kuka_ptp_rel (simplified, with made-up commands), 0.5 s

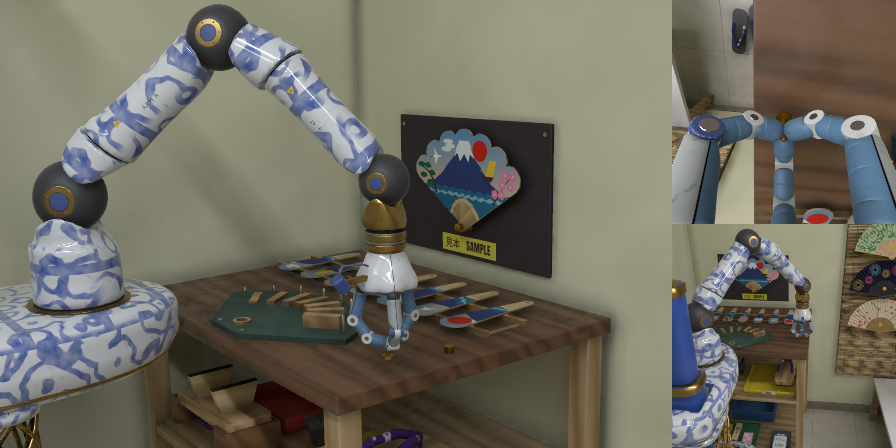R joints 37 41 -14 97 13 44 -122, 395 -362 38, 0 0 -100, 42 91 0, 1, tips 0 -9 132, 8 4 132, -6 4 132. Torso joints 524. Base. Camera -391 -1358 473, 56 80 -19, 82 -58 -3

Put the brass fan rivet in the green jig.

PTP_REL {A1 -3.04, A2 -4.39, A3 -2.50, A4 1.52, A5 -0.50, A6 3.59, A7 1.18}
GRIP(0.1)
